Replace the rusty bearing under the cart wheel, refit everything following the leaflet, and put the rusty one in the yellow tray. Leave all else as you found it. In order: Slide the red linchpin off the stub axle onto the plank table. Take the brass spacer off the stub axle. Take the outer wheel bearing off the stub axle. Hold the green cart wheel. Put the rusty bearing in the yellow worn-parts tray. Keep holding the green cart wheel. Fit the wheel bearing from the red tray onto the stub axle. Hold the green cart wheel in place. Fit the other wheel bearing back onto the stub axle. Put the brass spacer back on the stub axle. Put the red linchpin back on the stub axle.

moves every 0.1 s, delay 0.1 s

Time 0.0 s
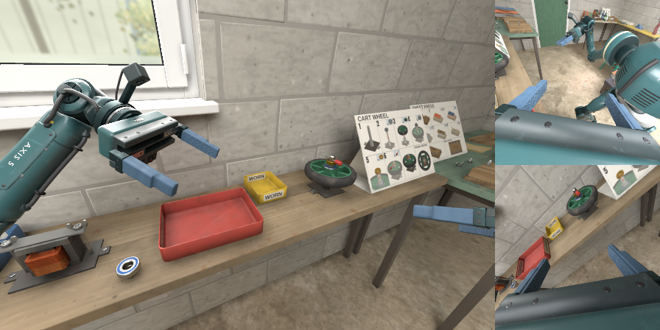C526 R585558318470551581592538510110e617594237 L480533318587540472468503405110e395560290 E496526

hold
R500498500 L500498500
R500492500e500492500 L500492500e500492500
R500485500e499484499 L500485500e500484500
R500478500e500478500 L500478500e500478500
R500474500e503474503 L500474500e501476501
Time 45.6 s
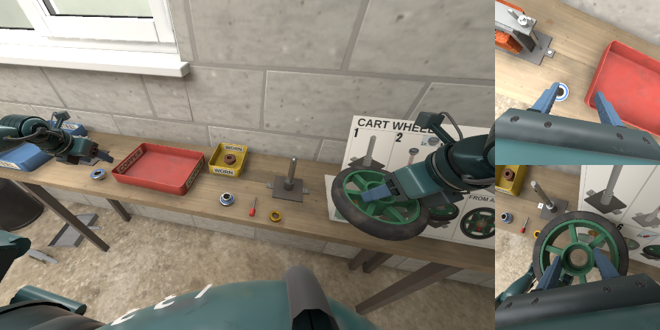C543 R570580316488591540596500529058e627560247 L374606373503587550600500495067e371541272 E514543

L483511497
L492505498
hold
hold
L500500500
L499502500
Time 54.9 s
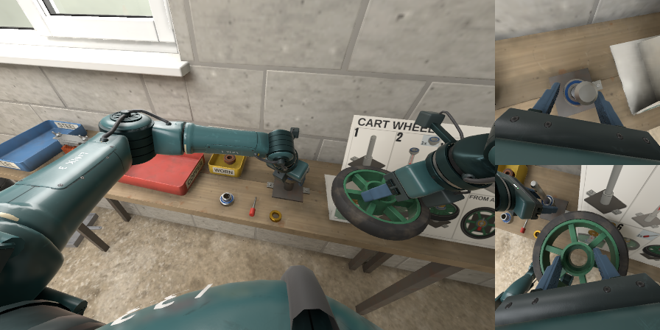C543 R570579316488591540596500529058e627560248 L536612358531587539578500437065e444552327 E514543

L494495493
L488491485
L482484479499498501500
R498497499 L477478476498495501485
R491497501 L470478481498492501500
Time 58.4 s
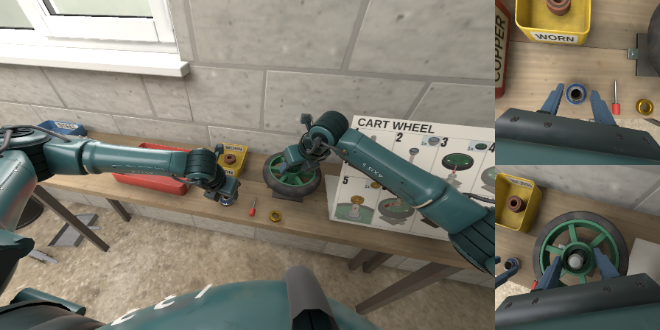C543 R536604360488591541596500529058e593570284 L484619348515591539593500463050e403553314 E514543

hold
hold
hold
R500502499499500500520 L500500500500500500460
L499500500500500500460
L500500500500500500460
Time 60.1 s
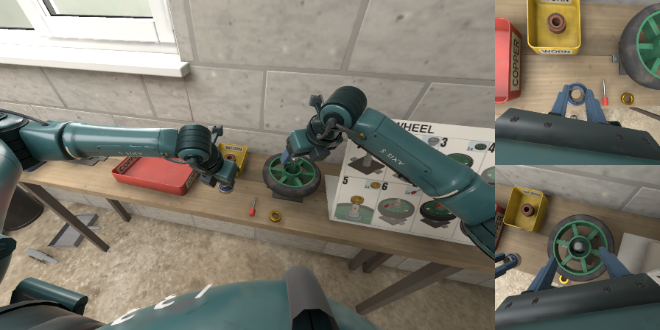C543 R537587352490590542597500524078e597564285 L485601348518591538590500456029e401544314 E514543

R495484459500505500500e502498498 L521465505500506500500e515484510
R503488462500505500500e513492494 L528474507500506500500e523488514
R515490468500505500500e523487488 L537482509501506500500e532492516
R528492472500505500500e531483480 L546489511501506500500e541495520
R538494477500505500500e536484472 L551493512501506500500e546496519
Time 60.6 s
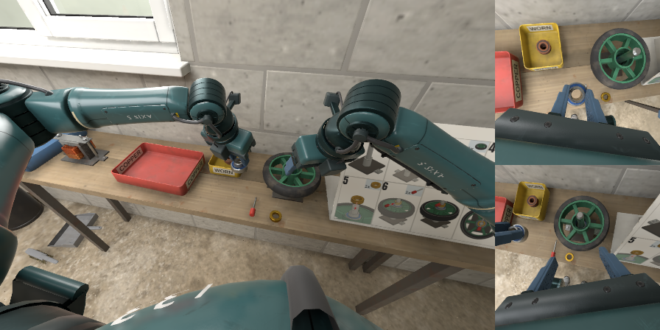C543 R537578332494590544599500515078e603560282 L497584350522591535584500446029e411537320 E514543

R546495481500505500500e538488464 L549494512501506500500e544497515
R550495484500504500500 L544494511501505499500e539496510
R551496484499504500500 L537492509501504499500e535497507
R550496485499505500500 L533494508501503500500e532499505
R549496486500505500500 L531499508500502500500e530498503
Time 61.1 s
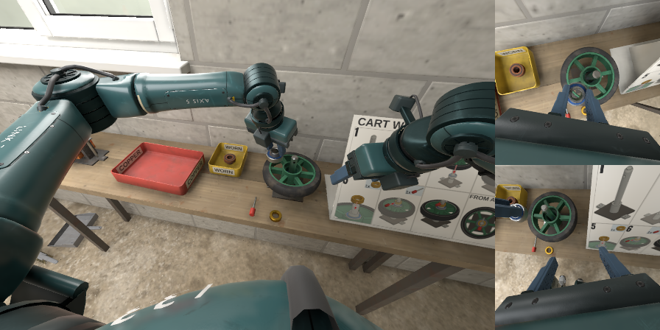C543 R561574322497589545600500506078e622554262 L522581356526591533579500438029e433535327 E514543

R544497487500504499500 L529503507e528502502
R534497490500503499500 L525503506e525501501
R521497495500502500500 L517502504e516500500
R509500498500501500500 Le507500500
R502500500
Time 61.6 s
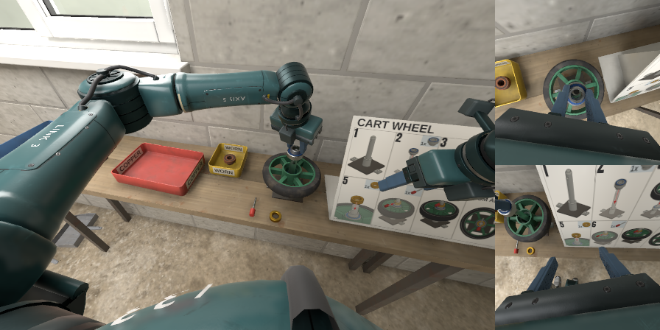C543 R580573316500589545600500500078e631551242 L536582359526591532578500437029e447535328 E514543

hold
L500500500
L501503500
L501508500
L500514500
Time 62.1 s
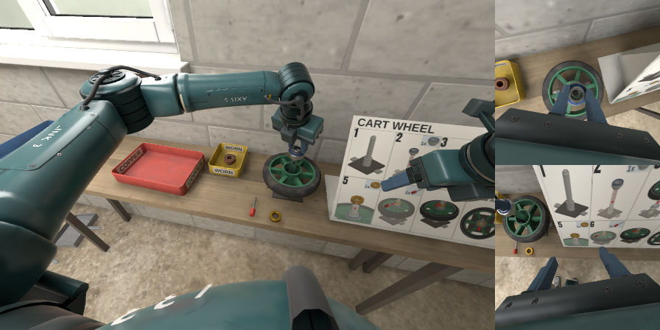C543 R581573316500589546600500499078e631551242 L536582359526591532578500437029e447535328 E514543

L499518500
L499522500
L500527500
L500526500
L500519500
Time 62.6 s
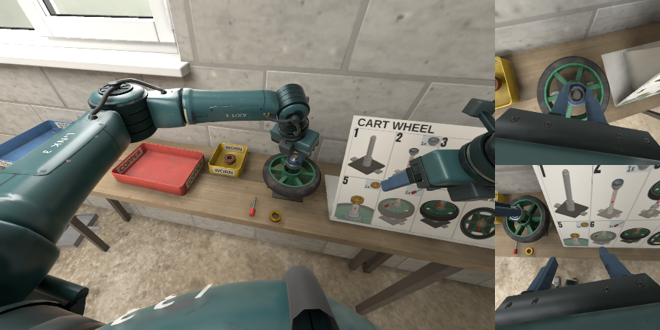C543 R581573316500589546600500499078e631551242 L536593359526591532578500437029e447541328 E514543

L500511499
hold
hold
hold
L500501500500500500519
hold
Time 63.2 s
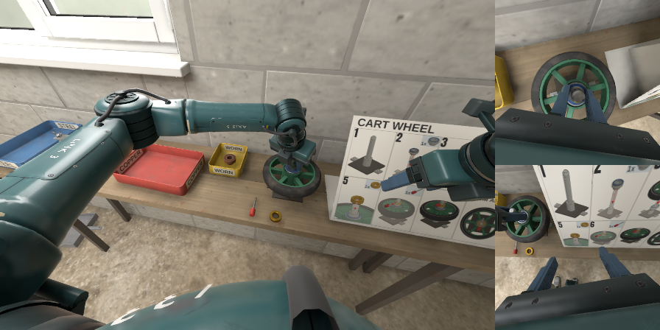C543 R581573316500589546600500499078e631551242 L536599359526591533578500437029e447544328 E514543

hold
L500500500
hold
hold
L497497496
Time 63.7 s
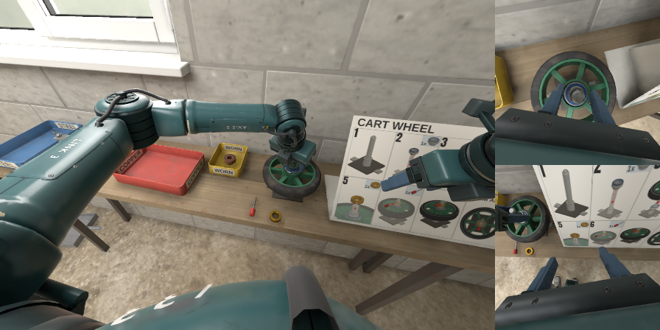C543 R581573316500589546600500499078e631551242 L536599359526591533578500437048e447544328 E514543

L492491490
L487487483500500500508
L484486476
L482490468499501500500
L481495460499502500500
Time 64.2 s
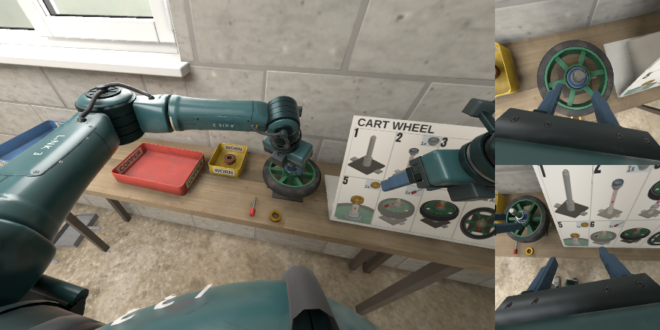C543 R581573316500589546600500499078e631551242 L530594351527590533578500437056e441541328 E514543

L481504457499503500500
L484513461500503500500
L489525473500503501500
L495536485499503501500e497515499
L498538493499503500500
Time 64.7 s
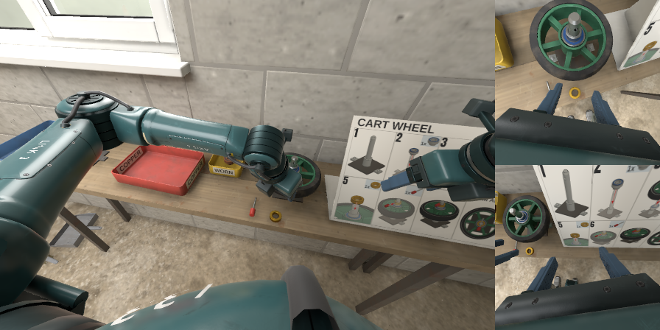C543 R581573316500589546600500499078e631551242 L522600333528590532574501433056e433544327 E514543

L499531497
L499521499500501500500
L500509500
hold
hold
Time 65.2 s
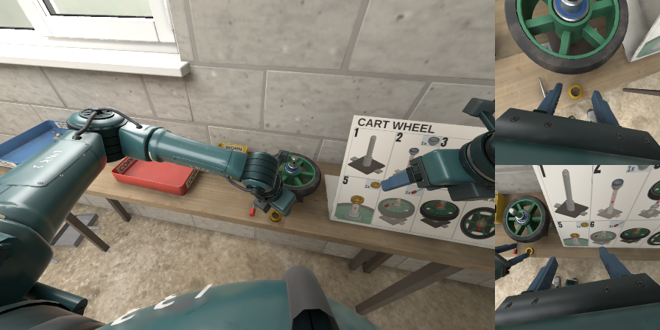C543 R581573316500589546600500499078e631551242 L522612332529591531573500431056e432550326 E514543

hold
L501509500
L501518501
L501521501
L500519501
L500516500
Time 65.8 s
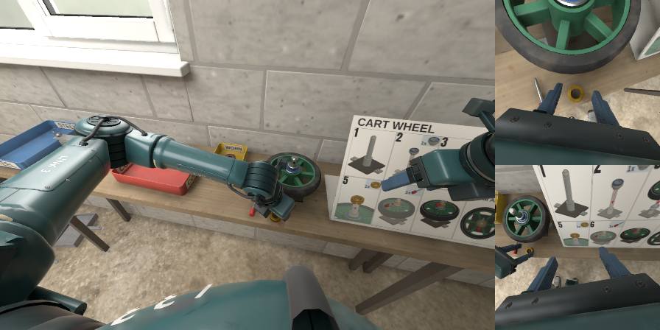C543 R581573316500589546600500499078e631551242 L522619332529591531573500431056e433554326 E514543

L500512499
L500507500
hold
L500500500
L500499499500500500460
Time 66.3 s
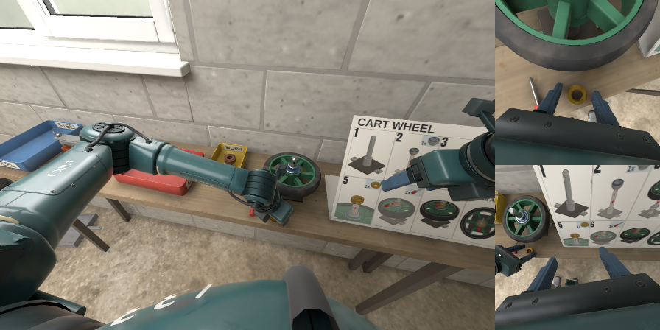C543 R581573316500589546600500499078e631551242 L522623332529591531573500431056e434557325 E514543

L500500500500500500460
L500500501500500500460
L500500500500500500460
L500500500500500500464
hold
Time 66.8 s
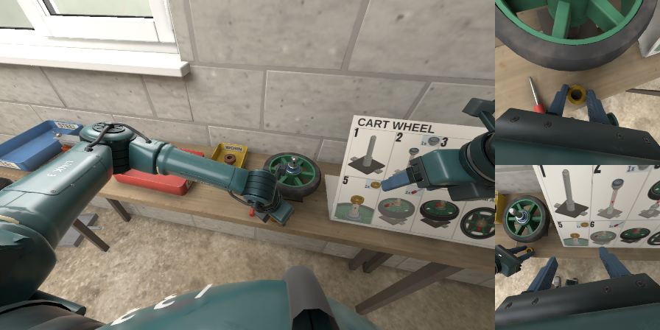C543 R581573316500589546600500499078e631551242 L522623332529591531573500431035e433557325 E514543

L500498500
L500492500e500491502
L500482500e500488502
L500470500500499500500e497482503
L500461501500498500500
L500455501
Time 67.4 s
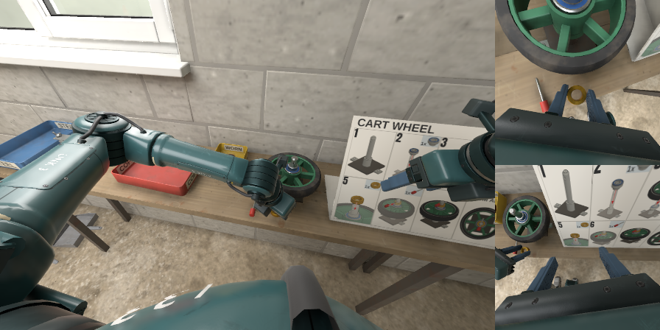C543 R581573316500589546600500499078e631551242 L522614332529590531573500432035e433552326 E514543

L501452501500498500500
L502452505500497500500
L505455509
L510465518500498500500
L513476526500498500500
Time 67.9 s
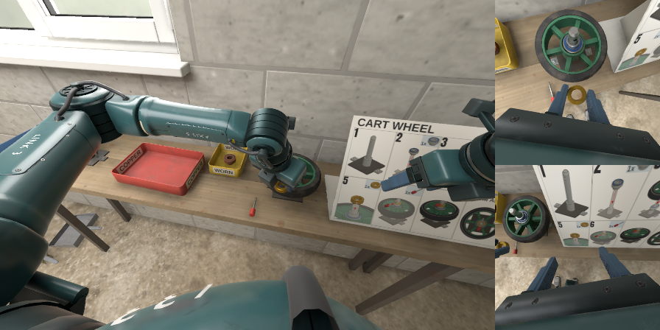C543 R581573316500589546600500499078e631551242 L524589335528591532576500435035e433540327 E514543

L516486533500498500500
L519492538501498500500e519493501
Re500499500 L518498536
L515501530
L512503525
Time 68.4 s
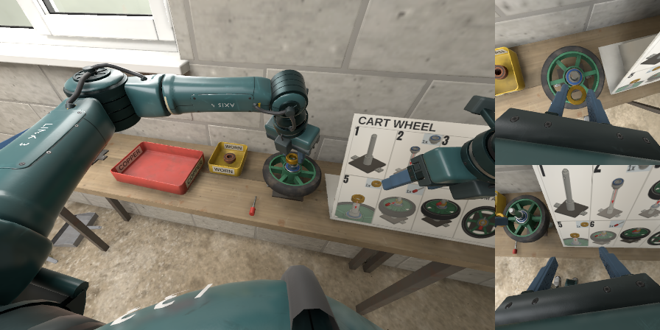C543 R581572316500589546600500499078e631551242 L532583352526591532578500437035e442535328 E514543

L510506520
L507503512
hold
hold
hold
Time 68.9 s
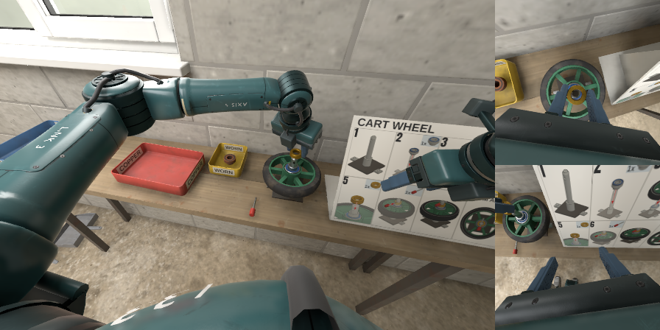C543 R581573316500589546600500499078e631550242 L536585359527591533578500437035e447536328 E514543

L499504501
L500509501
L500512500
L500513499
L499513500
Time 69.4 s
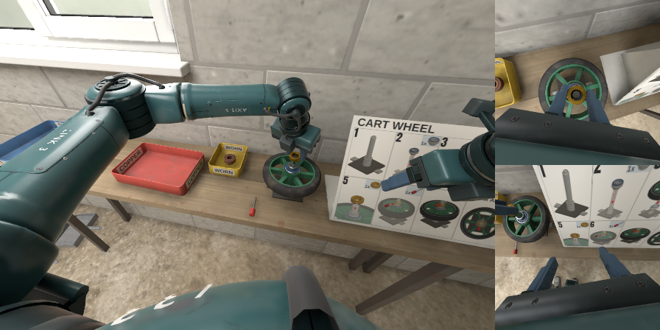C543 R581573316500589546600500499078e631550242 L536589359526591533578500437035e447538328 E514543

L500512500
L500512500
L500511500
L500506500
hold
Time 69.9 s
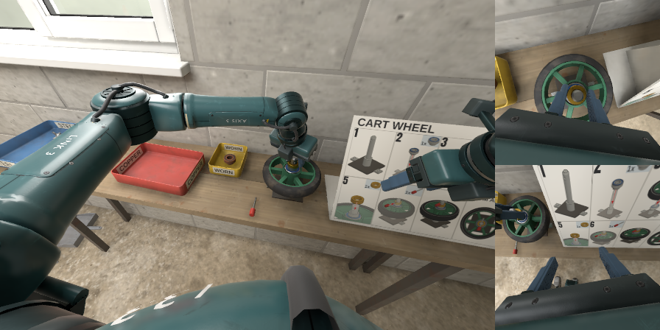C543 R581573316500589546600500499078e631550242 L536595359527591533578500437035e447541328 E514543

hold
L500502500500500500519
hold
hold
hold
hold
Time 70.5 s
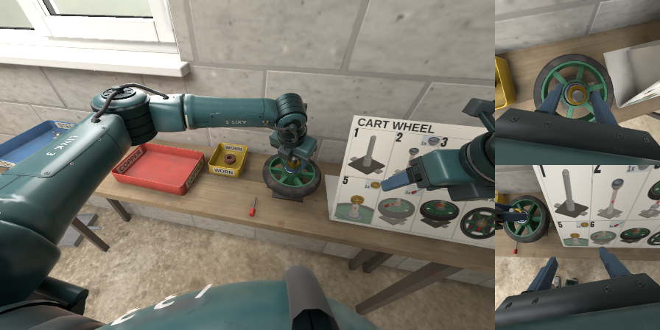C543 R581573316500589546600500499078e631550242 L536596359527591533578500437054e447542328 E514543

hold
L497498496
L491494488
L484492481499499500482
L478492477499498501500
L471495474498495501500
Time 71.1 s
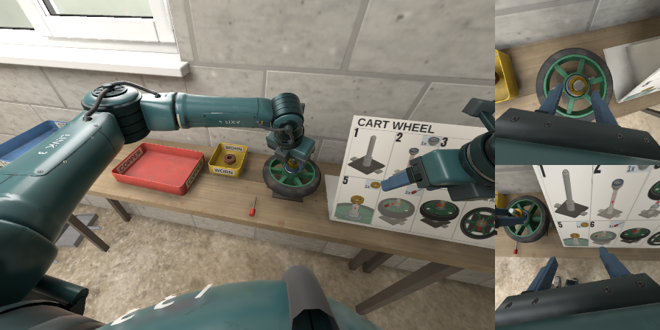C543 R581573316500589546600500499078e631550242 L532594355527591533578500437049e443541328 E514543

L464499470496490502500
L459502468495487503500
L459503469494487503500
L463509472494487503500
L470517477494486503500
